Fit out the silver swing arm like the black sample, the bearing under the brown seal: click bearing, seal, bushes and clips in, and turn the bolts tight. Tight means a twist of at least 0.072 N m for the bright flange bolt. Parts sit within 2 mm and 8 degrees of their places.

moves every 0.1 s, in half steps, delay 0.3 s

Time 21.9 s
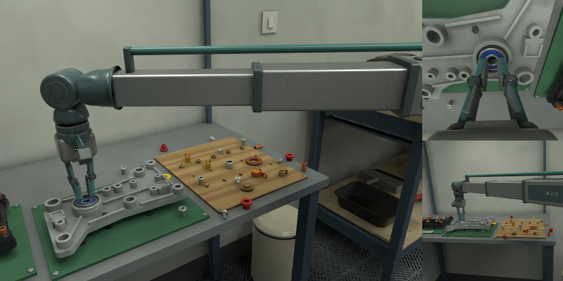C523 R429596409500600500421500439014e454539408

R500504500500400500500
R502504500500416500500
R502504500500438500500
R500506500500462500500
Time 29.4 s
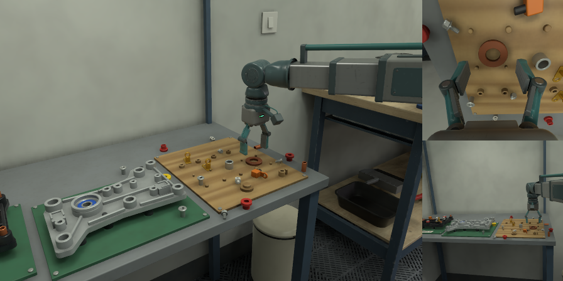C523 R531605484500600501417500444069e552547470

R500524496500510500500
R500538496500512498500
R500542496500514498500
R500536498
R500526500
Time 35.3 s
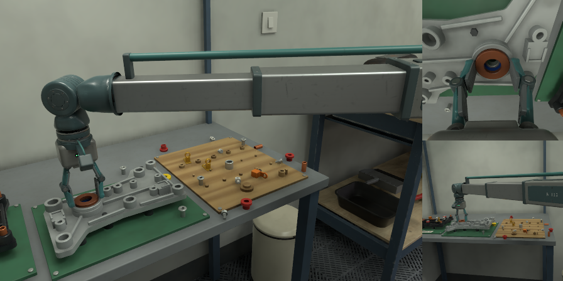C523 R429600409500600500417500444050e454542408

hold
hold
R500500500
hold
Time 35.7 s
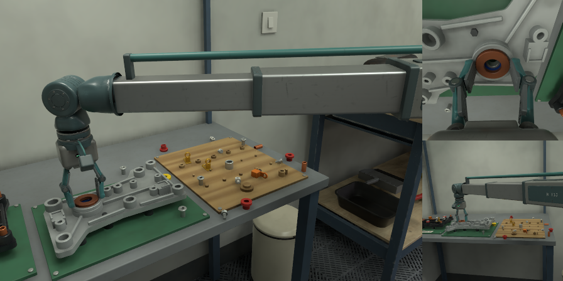C523 R429600409500600500417500444055e454542408

hold
R500496500
R500490500
R500488500
R500486500
hold
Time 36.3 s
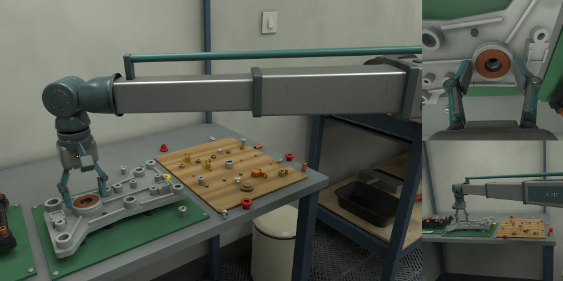C523 R429600409500600500417500444062e454543408

hold
hold
R500500500500500500460
R500500500500500500460
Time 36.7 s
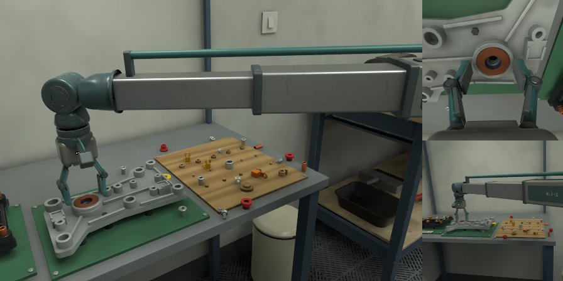C523 R429598409500600500417500444062e454541408

R500500500500500500460
R500500500500500500460
hold
hold
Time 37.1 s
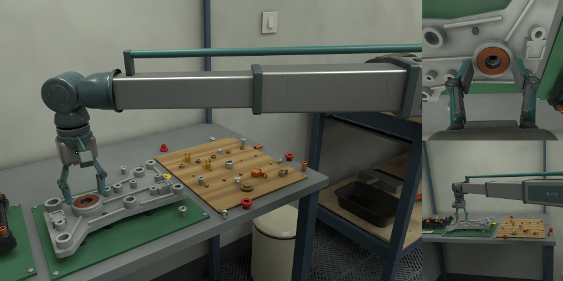C523 R429598409500600500417500444054e454541408

hold
hold
R500502500
R500508500
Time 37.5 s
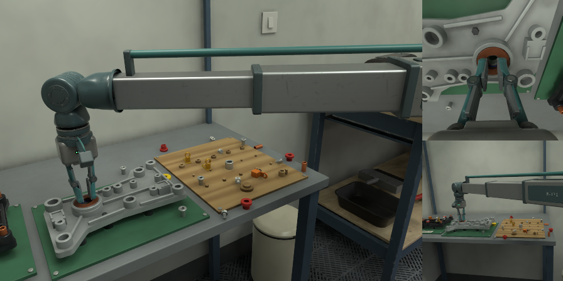C523 R429598409500600500417500444014e454541408

R500512500
R500516500
R498512500
hold
R498510500
hold
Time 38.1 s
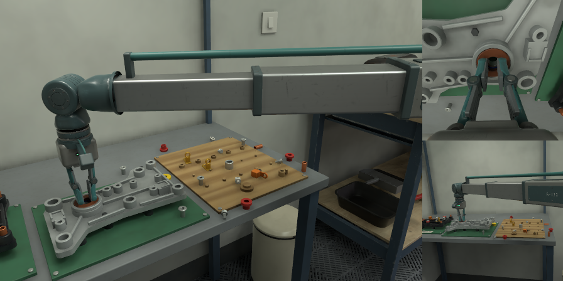C523 R429599409500600500417500444014e454542408

hold
R500518500
R500526500
R500534500
R500540500
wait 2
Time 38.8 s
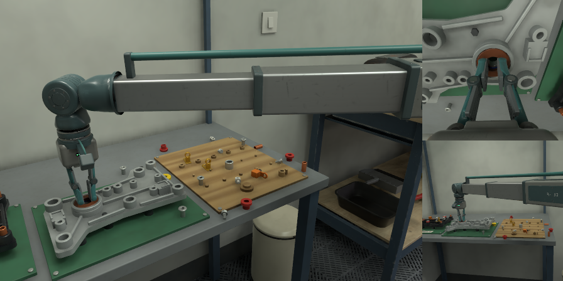C523 R429599409500600500417500444014e454542408

R498532498
R498524498
R498516498
R498510500
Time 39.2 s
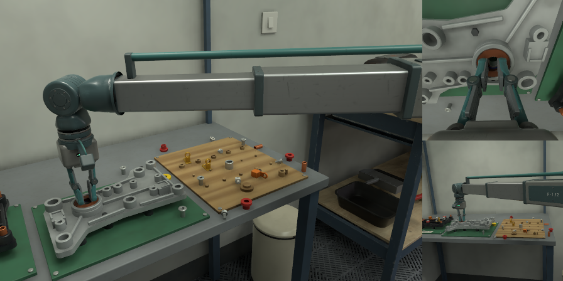C523 R429599409499600500417499444014e454543408

hold
R500508500
hold
hold
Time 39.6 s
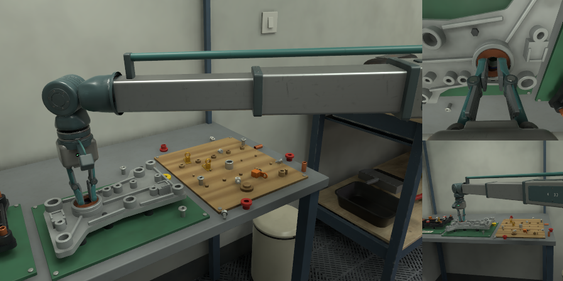C523 R429599409500600500417500444014e454542408

R500496498
R508484501500500500531
R541474507
R583470516
R622482522
R646494525
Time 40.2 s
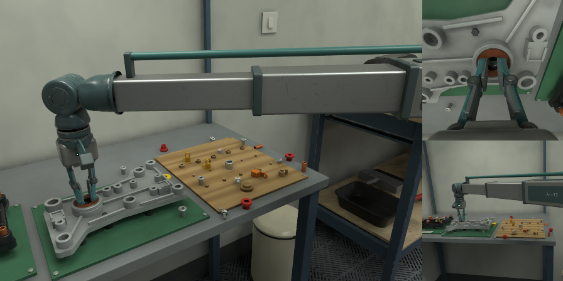C523 R430598409500600500417500444015e454542408

R658506528
R664510529
R664512531
R664512529
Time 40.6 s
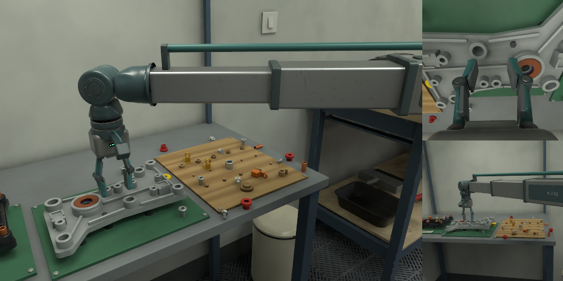C523 R449595412500600500417500444045e471538410

R662512529
R664514529
R664514529
R662516529
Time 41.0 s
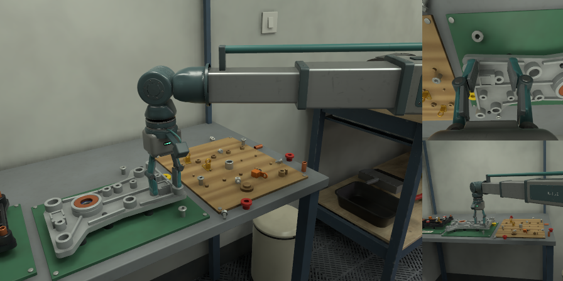C523 R476597417500600500417500444045e498540414

R652518527
R634522523
R601524518
R567524512
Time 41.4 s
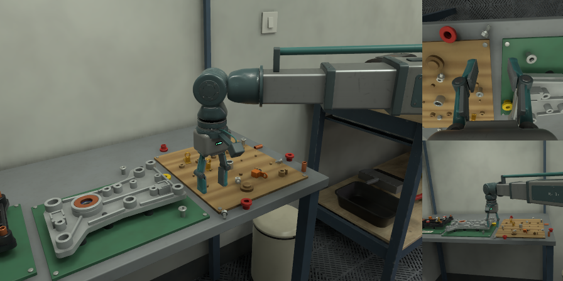C523 R502600422499600500417499444045e524542417

R534518506
hold
hold
hold
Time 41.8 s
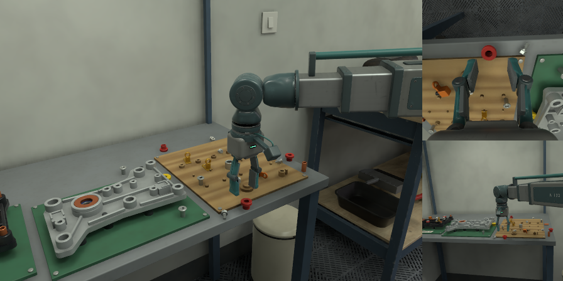C523 R519604424500600500417500444045e544545420

hold
R502510500500506500500
R502522500500510500500
R502536500500514500500
R500542500500512500500
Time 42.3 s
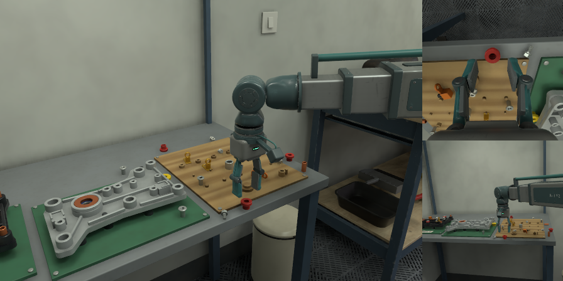C523 R520604424500600500417500445045e544546420

R500536500500510500500
R500524500
hold
hold
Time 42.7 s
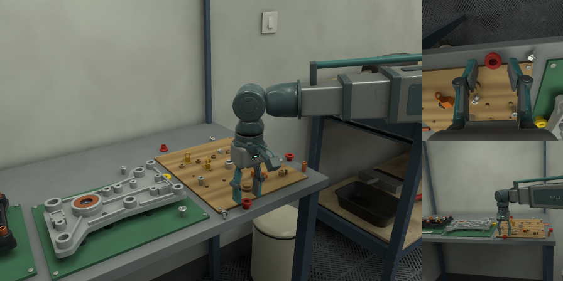C523 R520610424500600500413500450045e544549420

hold
R500500500500500500460
R500500500500500500460
R500500500500500500460
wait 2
R500500500500500500460
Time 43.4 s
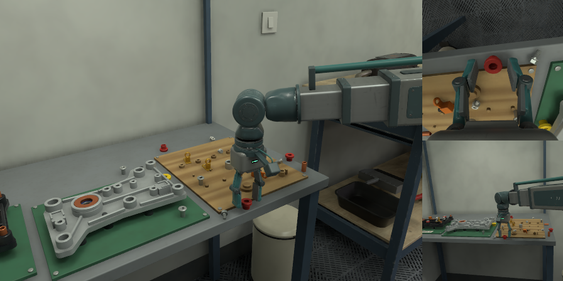C523 R520612424500600500412500452045e544552420

R500500500500500500465
hold
hold
hold
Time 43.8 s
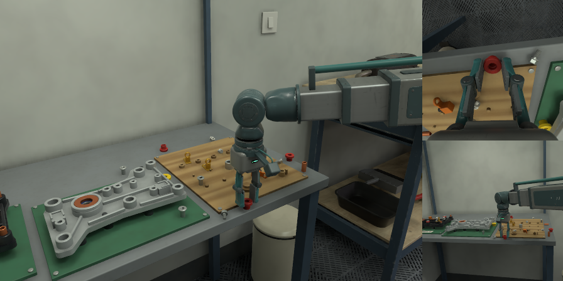C523 R520612424500600500412500452027e544552420

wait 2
R500488500
R498472500
R484446498
R462426494500498500500
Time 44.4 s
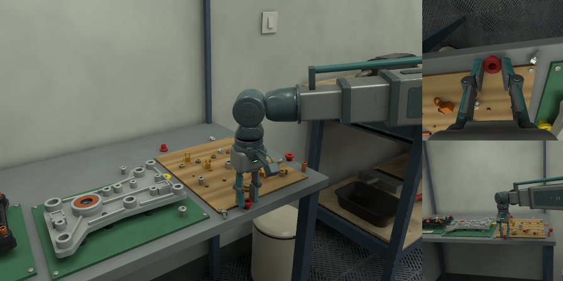C523 R520612424500600500412500452027e544552420

R425424485500496500500
R390436479
R362460474500494500500
R348478473
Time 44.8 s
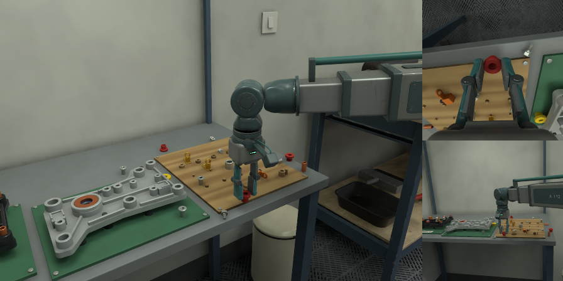C523 R518605424500600500412500452027e542546420

R344490470500494500500
R342496470500494500500
R344498470500494500500
R344498470500494500500
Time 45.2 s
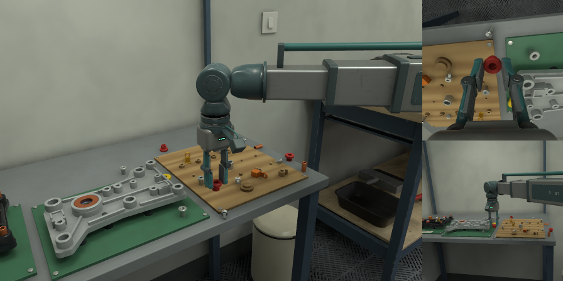C523 R498596421500600500414500449027e523539417

R356498473
R372498477500496502500
R403500483500496502500
R433500486
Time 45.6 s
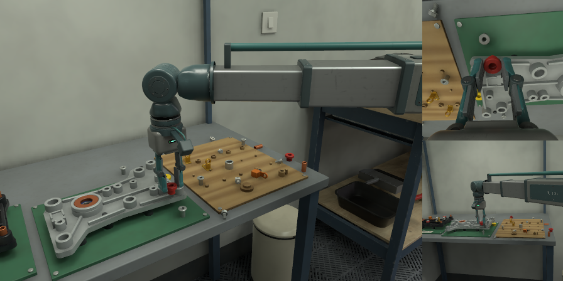C523 R472596416501600500416501446027e497539413

R464500494
hold
R496500500
hold
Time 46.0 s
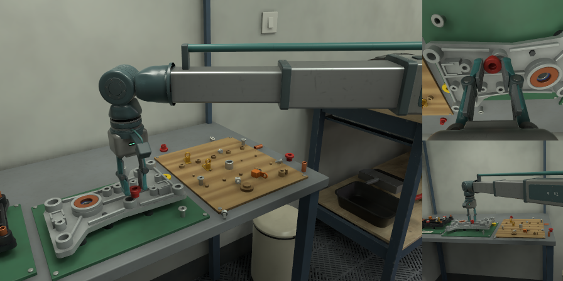C523 R454596413500600500417501445027e479539411

hold
R500508500
R498518500
R498526500
R498526500
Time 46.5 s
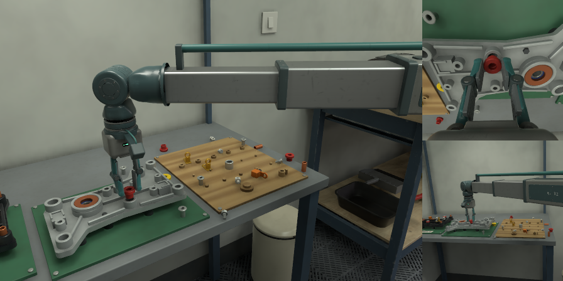C523 R452596412500600500417500445027e477539411

R500520500
hold
hold
R500504500500500500511
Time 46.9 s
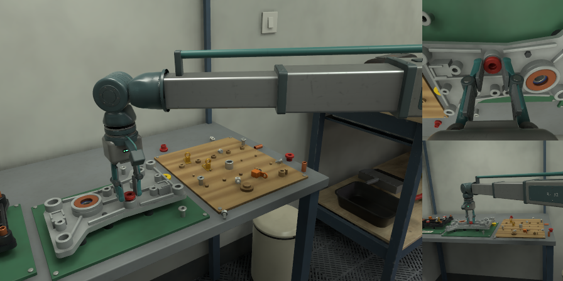C523 R452599412500600500417500445027e477542410

hold
hold
hold
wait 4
R500498500
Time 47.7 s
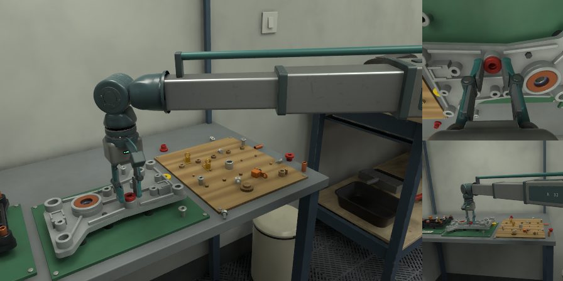C523 R452600412500600500417500445027e477542411

R500492500
R500486500
R500480500
R500478500
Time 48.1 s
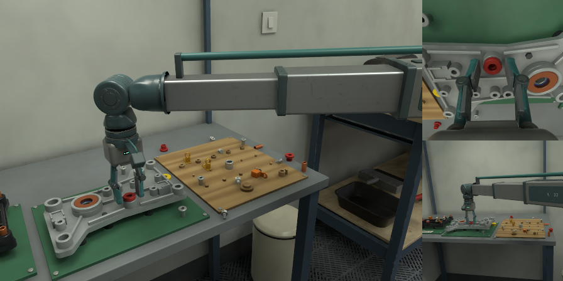C523 R452600412500600500417500445038e477543410

hold
hold
hold
R500500500500500500476
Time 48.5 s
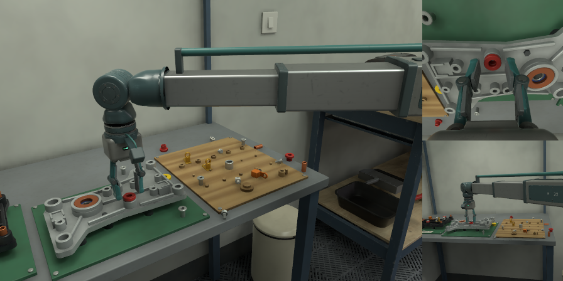C523 R452597412500600500417500445038e477540410

hold
hold
hold
hold
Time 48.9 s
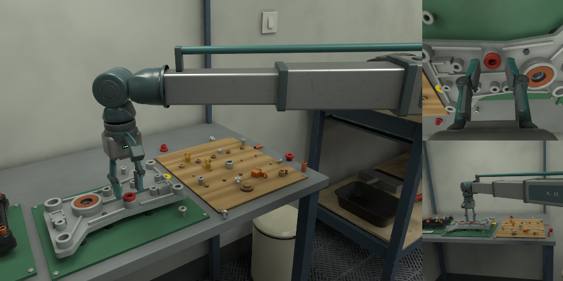C523 R452597412500600500417500445036e477540410

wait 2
R500508500
R500516500
R500524500
R500528500
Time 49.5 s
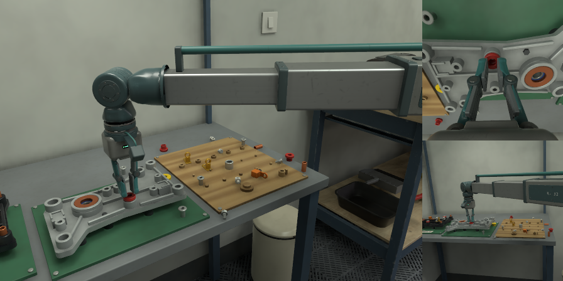C523 R452597412500600500417500445014e477540410

R500530500
R500536500
R500538500
hold
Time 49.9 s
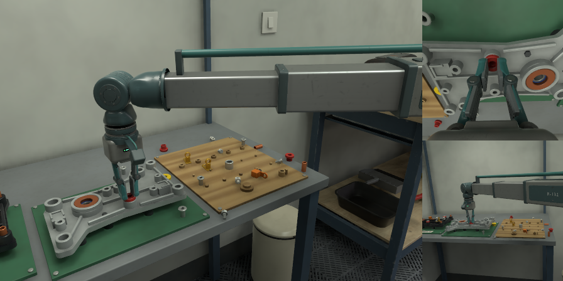C523 R452599412500600500417500445014e477541410

hold
R498524500
R500508500498500498530
R504472504
R513434512
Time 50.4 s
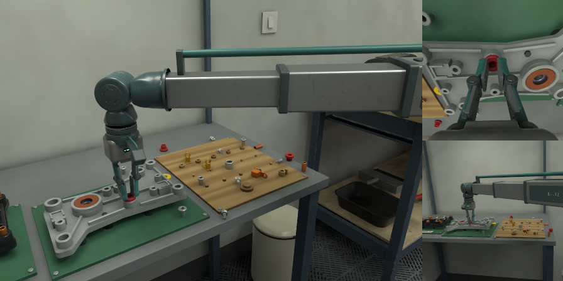C523 R452599412499600500417499445014e477542410

R543406531500506500500
R576406553500510500500
R604442576500516500500
R621480588500516500500
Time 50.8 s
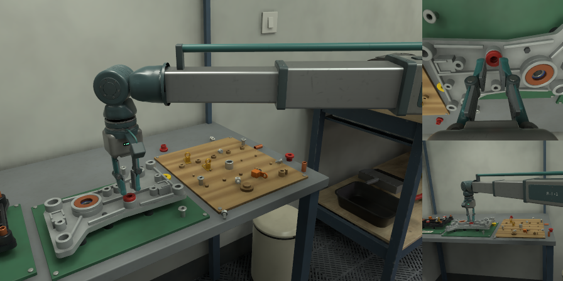C523 R453593413500600500417500445025e478538411

R628506595500518500500
R632522596500518498500
R630528595500518498500
R630530595500518498500
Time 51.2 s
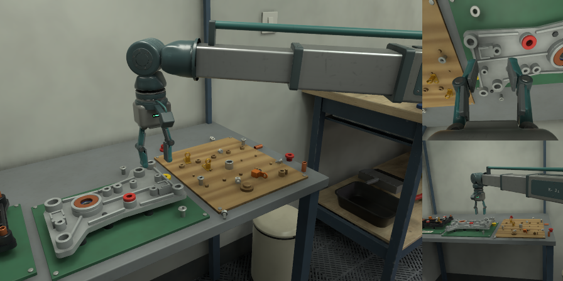C523 R470584425500600500413499452045e492528420

R630530595502518500500
R632530598502520500500
R632532598502520500500
R632532596500518498500
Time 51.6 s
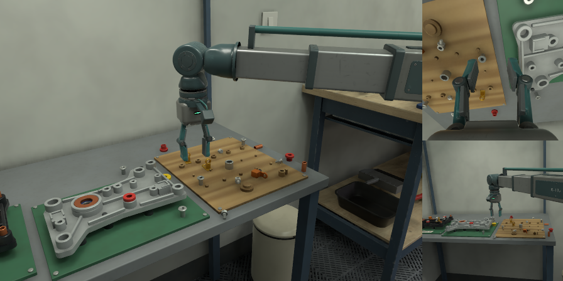C523 R491588441500600499408500461045e513532433

R630530595500518498500
R630530595500518500500
R632530596500518500500
R632530596500518500500
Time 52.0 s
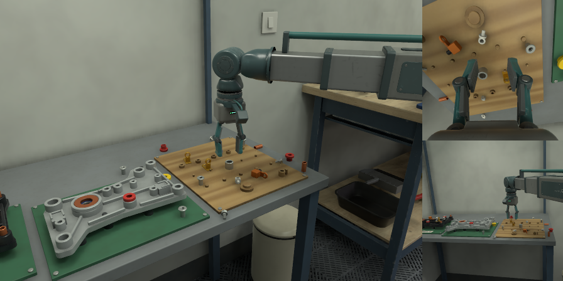C523 R513594457500600500404500471045e534536446

R632530596502518498500
R628530595502518498500
R621528588502518498500
R610524579500516498500
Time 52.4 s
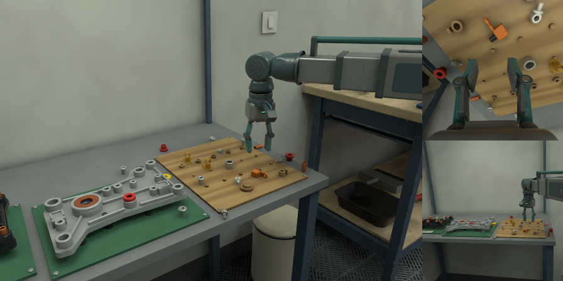C523 R537599474499600499402499482045e559541461

R583518562500512500500
R557514543500508500500
R531508524
R515504510502502498500
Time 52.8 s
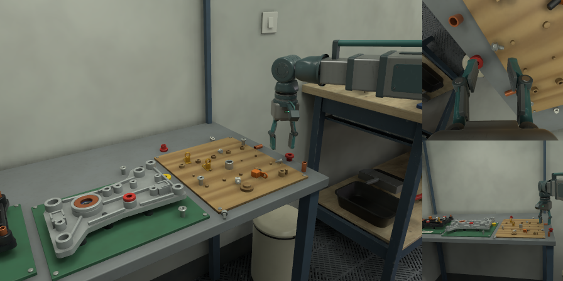C523 R554603486500600499400500491045e572544469

hold
hold
hold
R500510500500504500500
